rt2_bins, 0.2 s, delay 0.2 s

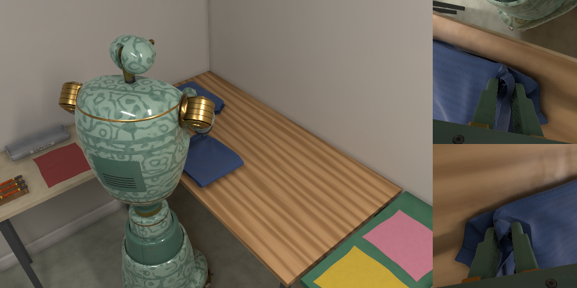R 478 -126 39, -19 -38 -91, -57 -71 41, 17. L 313 4 38, -21 -37 -90, 56 71 -42, 18. Base. Camera -1010 -565 1245, 75 18 -64, 23 -97 -2

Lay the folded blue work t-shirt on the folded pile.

0 129 130 128 128 128 128 215 129 129 128 128 128 128 213 128 128 128
